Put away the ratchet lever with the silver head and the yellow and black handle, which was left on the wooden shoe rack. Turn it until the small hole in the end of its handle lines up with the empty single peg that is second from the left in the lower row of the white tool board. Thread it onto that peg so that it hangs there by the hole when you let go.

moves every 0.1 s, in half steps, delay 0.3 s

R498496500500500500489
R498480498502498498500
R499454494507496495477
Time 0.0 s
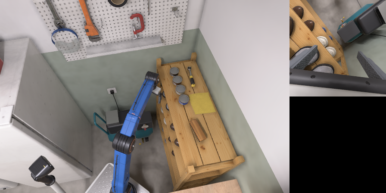C557 R502841465501600501418500558128

R498422489511494494500
R496400491514494493484
R498384491517492489500
R504376491521490490488
R520378492522488490500
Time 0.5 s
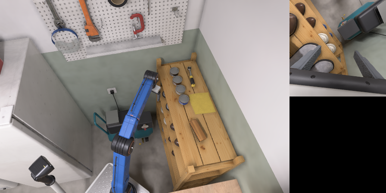C557 R502827464504600508416499555094

R540382494523484488489
R564396499523482487500
R587414504523480488489
R605434508522480490500
R616452512524478493500
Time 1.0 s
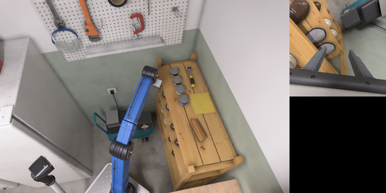C557 R510797462512595528410499543071

R620466513524478493500
R621480515524480495500
R619486515528480496500
R622490513529480498500
R620494511529480498500
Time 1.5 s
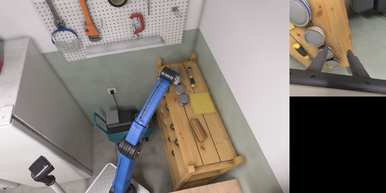C557 R540785465510587549403498524060

R620504511529480498500
R609510507527480498500
R596520502521480496500
R573522501515482495500
R549522500509486494500
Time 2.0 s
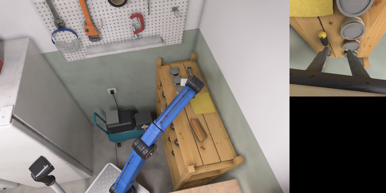C557 R572785467500572569400496504060

R525514499505492495500
hold
hold
hold
R498496500
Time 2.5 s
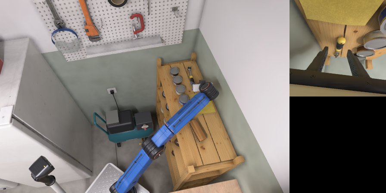C557 R584791467494567574400500493060

hold
R492504511500502500500
R484514525500504500495
R480526535
R483536531498504498490
R487536522
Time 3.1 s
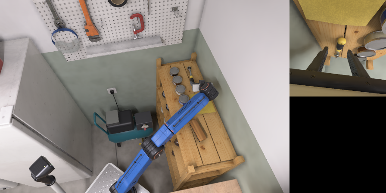C557 R583793470495567574400500494060

R492530509
R498522500
hold
R496496499
R498496500500500500460
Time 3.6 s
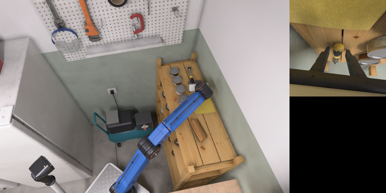C557 R581802475497567574400500496050

R498496500500500500460
R498496500500500500460
hold
R496496499500500500472
hold
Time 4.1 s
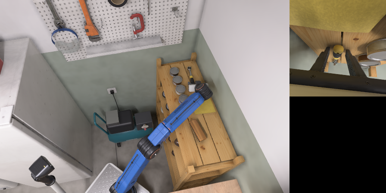C557 R581802474497567574400500496028

hold
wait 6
R496492499502502500500
R491482494501508506500
R484468486499518514500
R478454477499528522500
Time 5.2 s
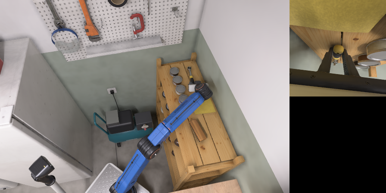C557 R581802474497567574400500496028

R473448472500532527500
R473452472501528525500
R478464479500522518500
R486478489500512510500
hold
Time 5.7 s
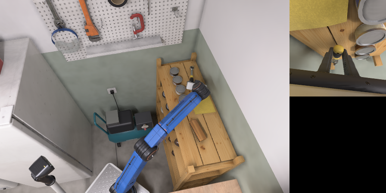C557 R576793469502568573404481520028

hold
hold
hold
R496492499
R494490499
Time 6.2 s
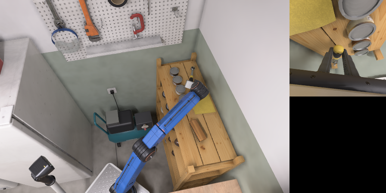C557 R574791467502569572406477525028

R494490499
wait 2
R491480494503510507500
R483464484503522515500
R473448474501532523500
R468446469500538529500
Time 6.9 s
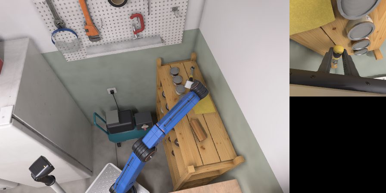C557 R574790467502569572406476526028

R461444463499542533500
R457444460498542536500
R454444458498542536500
R451448459498544536500
R447444458498544536500
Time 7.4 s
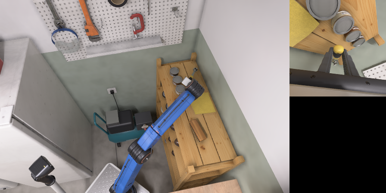C557 R566778459509571570429455555028

R447446458499544535500
R448450456499544535500
R446446456501544535500
R447448458501544535500
R449452463501544535500
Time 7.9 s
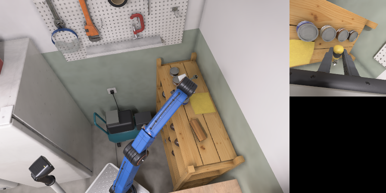C557 R554766448511577563476440577028

R450456465499544535500
R456460466501544535500
R460466469501544535500
R463470472501546535500
R472480478499546535500
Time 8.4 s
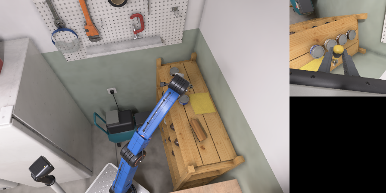C557 R540754437510581558530442576028

R477488483498544536500
R486498491498544536500
R491506494498544536500
R500520498496542538500
R507530504496540540500
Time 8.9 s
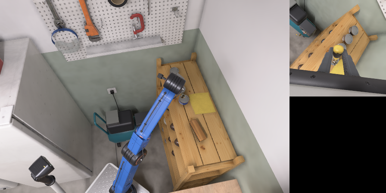C557 R533750431505584554575461553028

R513542507494536538500
R509542504495530532500
R505538505496518518500
R498530512
R491522535
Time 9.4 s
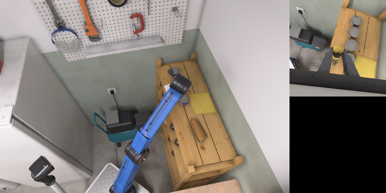C557 R534758432493586550597495522028

R486516558
R483528578504500501500
R483544588508500502500
R485558583510500502500
R486570575514500503500
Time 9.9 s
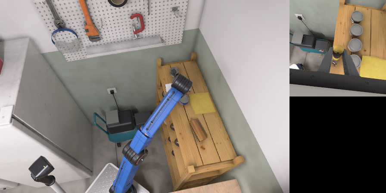C557 R533766441492586550599499517028

R490576559516500503500
R492576545520502504500
R491562535525502505500
R493556525530500504500
R494550517534500505500
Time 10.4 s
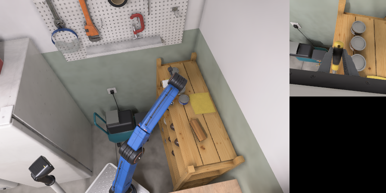C557 R530782461490580560599500517028

R496542509538502506500
R499532506542502507500
R500520502540502506500
R500508498532502505500
R498502498522502505500
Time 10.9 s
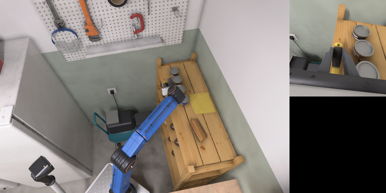C557 R529796467486559580599500517028

R498498498512500502500
hold
hold
hold
R494500499
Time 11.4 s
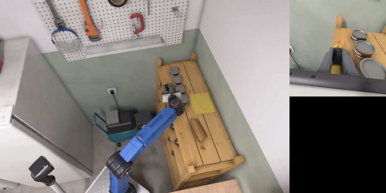C557 R529799467485541590599500516029

R492506498500500500510
hold
hold
hold
R496496501
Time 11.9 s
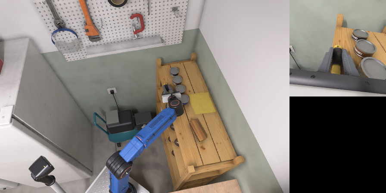C557 R529800467485541590599500517038

R495500513
R493504523498500500500
R494504519
hold
hold
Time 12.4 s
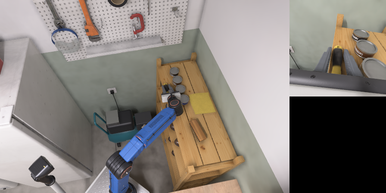C557 R528801470485541590599500516039

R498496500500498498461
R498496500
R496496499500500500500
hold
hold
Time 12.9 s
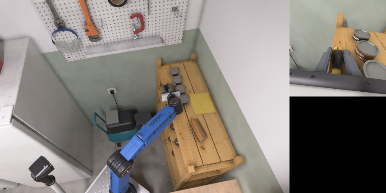C557 R528801471484542590598500517039

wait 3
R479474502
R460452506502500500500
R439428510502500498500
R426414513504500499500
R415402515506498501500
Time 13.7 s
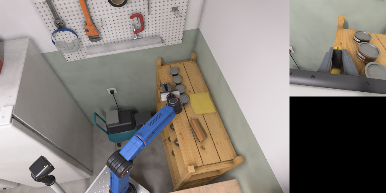C557 R524797471484541590599500517029

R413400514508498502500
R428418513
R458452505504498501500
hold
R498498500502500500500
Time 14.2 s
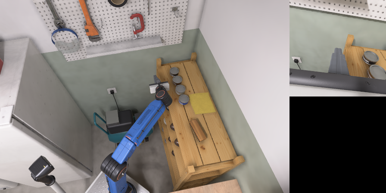C557 R504774475484537592598499517000

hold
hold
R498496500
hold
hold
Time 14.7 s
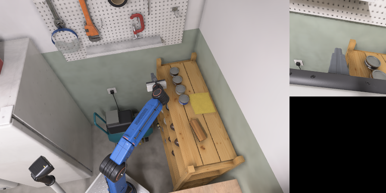C557 R502772476484536592598500518000

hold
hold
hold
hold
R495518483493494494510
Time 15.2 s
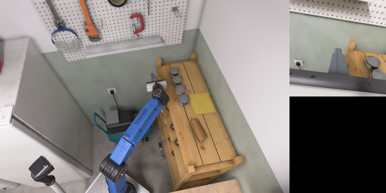C557 R502772476484536592598500518000

R493542464484488486520
R495564446476482479500
R496582434471478473530
R495592425467476473500
R492594421463474470518
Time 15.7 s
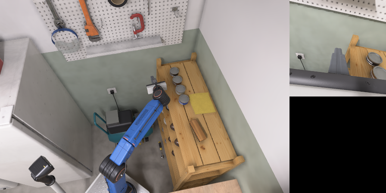C557 R502781469481546586596493526000

R495596419461474469500
R497596420463472470510
R497596418463472470500
R499596418461474469510
R501594418461474469500
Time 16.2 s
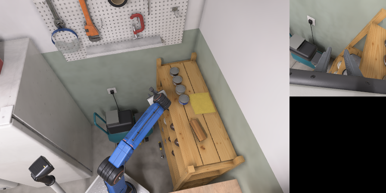C557 R501807449480575563584480551049

R505592419463474470500
R509582426465474474500
R511572437468478479500
R512556453474482486500
R509536467482488490500
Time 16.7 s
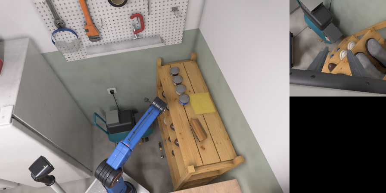C557 R502832428491594532563481575059

R506516483
R499502494496498499500
R498498498498500500500
hold
hold
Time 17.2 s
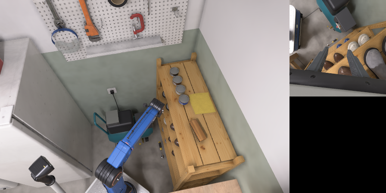C557 R505841421495598518555487583059

R498496500
hold
hold
R498498500
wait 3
R497514495496488497497
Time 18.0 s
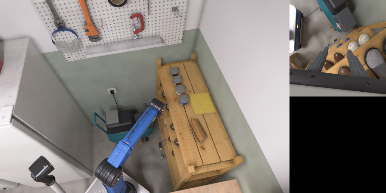C557 R505842421496598518555488583059

R494536491495474495494
R493558486491462492500
R492568482489454492490
R492578480488448491500
R494580478486446491497
R498582479485446493500
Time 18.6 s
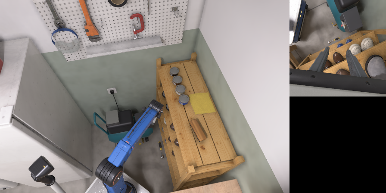C557 R504854418497599511531491595049

R500584480485446493497
R500584480487446495500
R500582482487446495496
R501584484487444495500
R501584484487444495500
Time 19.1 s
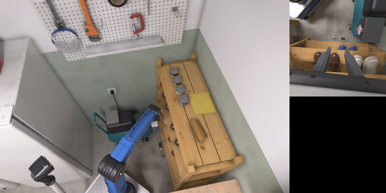C557 R504877413501600497481503598043

R503584484486446497500
R505586485486446497500
R505586485487446495500
R505586485485446495500
R507584485485446495500
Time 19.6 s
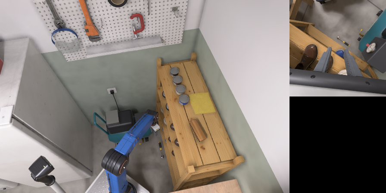C557 R505901409509599487436516575039

R511584486487444495500
R511582486487444495500
R511584488485446495500
R511584488485446495500
R513580488487446495500
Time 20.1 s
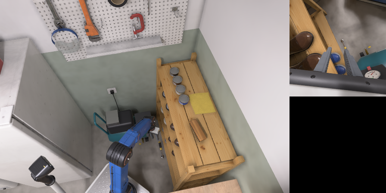C557 R507925406522596481409527530039

R512578490487446495500
R510580490485446495500
R510580492484444497500
R510578492484444497500
R510578492484446499500
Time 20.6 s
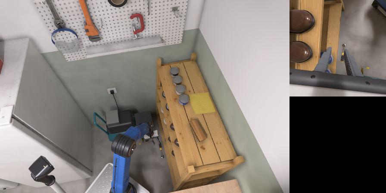C557 R511948403535592481408531478039

R510578492484446501500
R510578492484446501500
R510578492483446503500
R510580492483446505500
R510580492483446505500
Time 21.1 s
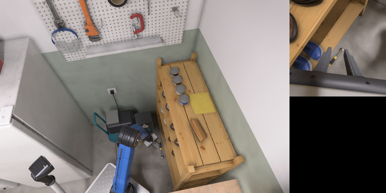C557 R514971401544589487431524431039

R512578492483448505500
R515576495483448505500
R517570495485452503500
R515560497489458504500
R513544499493466503500
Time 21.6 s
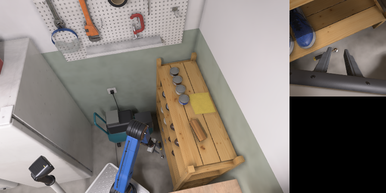C557 R517993399545589494472507404039

R510528500496478501500
R506512501498488500500
hold
R500496500500500500500
hold
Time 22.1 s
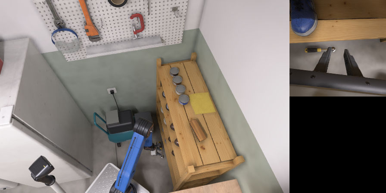C557 R520999399544590499499500400039

hold
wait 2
R500516502500502498497
R501538506499504496492
R502562511500506492500
R501576515500508490486
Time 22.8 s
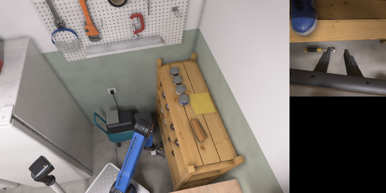C557 R520999399544590499498500400039

R501588516500510490500
R501592515501510488496
R507590514501508488500
R516586512499506487500
R531574507500504490500
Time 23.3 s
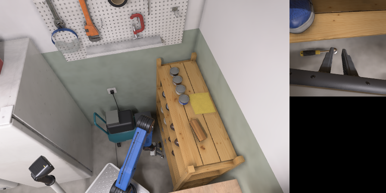C557 R520999402551586495490499400021

R543564499500502490500
R552554495500502490500
R550550494500500492500
R540546494
R527546498501500496500
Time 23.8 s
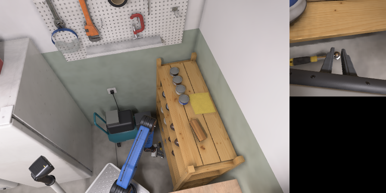C557 R530999403559580491486500401021

R516538499
R504528501500498500500
R483514503501498506500
R464504507502500511500
R451498508503500515500
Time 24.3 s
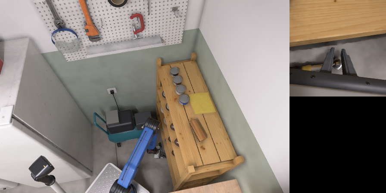C557 R536999402561579491486500401021

R443498508503500517500
R441498510502500519500
R439498510502500519500
R439498510504500521500
R438498512504500521497
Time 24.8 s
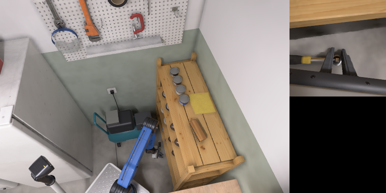C557 R523999405550586493487500401022

R438498512502500521500
R439498510502500521500
R449498508502500519500
R466494507501500513500
R493474505501498504500
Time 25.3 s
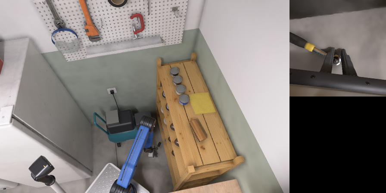C557 R507999408534594495487500401021

R519456506501494494500
R545454510502484482500
R562462517502472470519
R568478525504464464500
R564490534504462462525
